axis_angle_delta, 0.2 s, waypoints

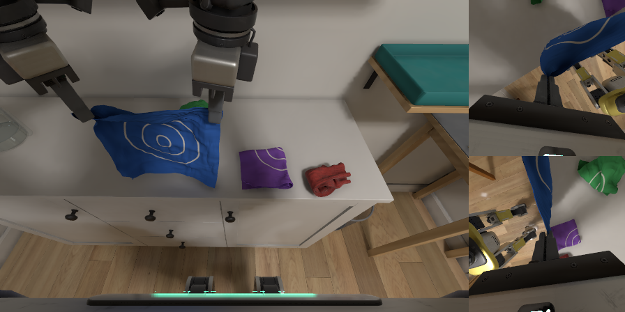R 355 31 1069, 1 14 -99, 100 -9 0, 2. L 360 253 1068, -1 0 -100, -72 -70 0, 2. Base. Head 0 54. Camera 113 0 1286, 58 0 -81, 0 -100 0

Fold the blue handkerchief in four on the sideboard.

right position: -2.1 0.1 -1.2; rotation: 0.00 0.00 1.00 4.0; gripper: 0.0
left position: -2.3 0.1 -1.5; rotation: 0.71 0.71 0.00 1.4; gripper: 0.0
